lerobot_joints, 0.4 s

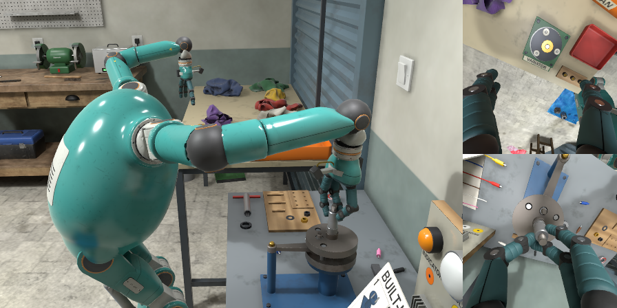R joints 117 117 -89 86 -71 98 83, 382 -583 235, -3 8 -100, -4 100 8, 1, tips 0 -14 144, 12 16 150, -12 -9 140. L joints 125 122 -87 109 -73 99 -75, 363 498 252, 1 0 -100, 0 -100 0, 126, tips 0 75 145, 12 -74 147, -12 -74 147. Torso joints 399. Base. Camera -145 -1251 726, 35 86 -38, 92 -39 -2
{"right_j1.pos": 116.9, "right_j2.pos": 116.9, "right_j3.pos": -88.9, "right_j4.pos": 86.0, "right_j5.pos": -70.8, "right_j6.pos": 97.9, "right_j7.pos": 82.9, "right_grip.pos": 1, "right_thumb_x.pos": 0.0, "right_thumb_y.pos": -14.2, "right_thumb_z.pos": 143.6, "right_index_x.pos": 11.5, "right_index_y.pos": 16.4, "right_index_z.pos": 149.9, "right_middle_x.pos": -11.5, "right_middle_y.pos": -8.7, "right_middle_z.pos": 140.1, "left_j1.pos": 124.7, "left_j2.pos": 121.5, "left_j3.pos": -87.3, "left_j4.pos": 108.7, "left_j5.pos": -72.5, "left_j6.pos": 99.4, "left_j7.pos": -75.1, "left_grip.pos": 100, "left_thumb_x.pos": 0.0, "left_thumb_y.pos": 75.1, "left_thumb_z.pos": 145.4, "left_index_x.pos": 11.5, "left_index_y.pos": -74.1, "left_index_z.pos": 146.5, "left_middle_x.pos": -11.5, "left_middle_y.pos": -74.1, "left_middle_z.pos": 146.5, "t1.pos": 398.9, "forward.pos": 0.0, "left.pos": 0.0, "turn_left.pos": 0.0}

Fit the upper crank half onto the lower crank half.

{"right_j1.pos": 116.9, "right_j2.pos": 117.0, "right_j3.pos": -88.8, "right_j4.pos": 86.2, "right_j5.pos": -70.8, "right_j6.pos": 98.2, "right_j7.pos": 82.9, "right_grip.pos": 10, "right_thumb_x.pos": 0.0, "right_thumb_y.pos": -20.6, "right_thumb_z.pos": 143.9, "right_index_x.pos": 11.5, "right_index_y.pos": 22.0, "right_index_z.pos": 149.2, "right_middle_x.pos": -11.5, "right_middle_y.pos": -0.3, "right_middle_z.pos": 141.6, "left_j1.pos": 124.7, "left_j2.pos": 121.6, "left_j3.pos": -87.3, "left_j4.pos": 108.8, "left_j5.pos": -72.5, "left_j6.pos": 99.4, "left_j7.pos": -75.1, "left_grip.pos": 100, "left_thumb_x.pos": 0.0, "left_thumb_y.pos": 75.2, "left_thumb_z.pos": 145.4, "left_index_x.pos": 11.5, "left_index_y.pos": -74.1, "left_index_z.pos": 146.5, "left_middle_x.pos": -11.5, "left_middle_y.pos": -74.1, "left_middle_z.pos": 146.5, "t1.pos": 398.8, "forward.pos": 0.0, "left.pos": 0.0, "turn_left.pos": 0.0}
